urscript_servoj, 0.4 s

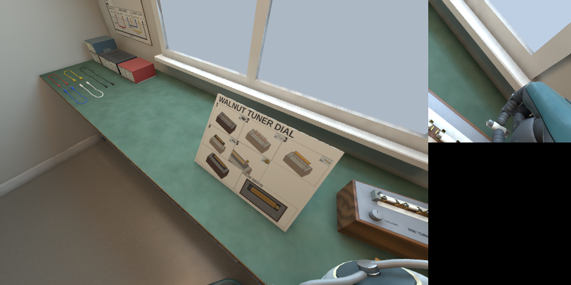R joints 27 138 -88 102 7 17 115, 170 -662 971, 0 1 -100, 83 -56 -1, 0, tips 18 35 106, 19 54 108, 7 45 62, -10 43 56, -22 41 51. Torso joints 669. Base. Camera 126 -26 1390, 66 -17 -73, -26 -97 0
servoj([0.4739, 2.4075, -1.5274, 1.7747, 0.1235, 0.2947, 1.9993])
rq_move(255)
set_thumb([0.018, 0.035, 0.106])
set_index([0.019, 0.054, 0.108])
set_middle([0.007, 0.045, 0.062])
set_ring([-0.010, 0.043, 0.056])
set_little([-0.022, 0.041, 0.051])
set_torso([0.669])
set_base([0.000, 0.000, 0.0000])

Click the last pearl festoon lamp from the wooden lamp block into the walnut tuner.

servoj([0.6462, 2.3819, -1.7245, 1.7070, 0.1361, 0.2718, 1.9143])
set_thumb([0.018, 0.040, 0.105])
set_index([0.020, 0.048, 0.104])
set_ring([-0.010, 0.042, 0.056])
set_little([-0.021, 0.041, 0.052])
set_base([0.000, 0.000, 0.0002])
